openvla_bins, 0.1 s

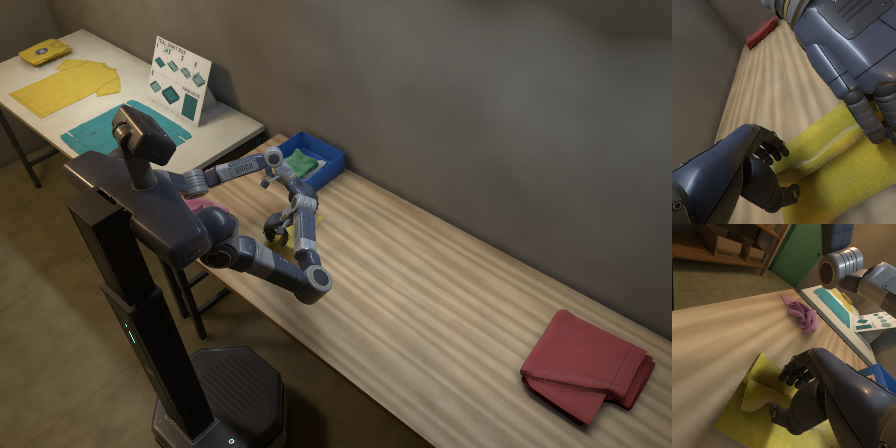R -206 59 2057, 2 70 71, -87 -34 36, 34, tips 15 24 124, 21 73 125, 4 75 125, -12 77 122, -28 79 109. L -126 -44 2156, 2 70 71, -87 -34 36, 42, tips 15 -18 124, 21 -75 125, 4 -76 125, -12 -76 122, -28 -78 109. Base. Camera 2305, -6 -72 -69

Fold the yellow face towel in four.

127 130 130 127 129 127 113 128 128 128 128 128 128 128 128 128 128 128 128 128 128 128 128 130 129 127 130 126 117 128 128 128 128 128 128 128 128 128 128 128 128 128 128 128 128 128 128
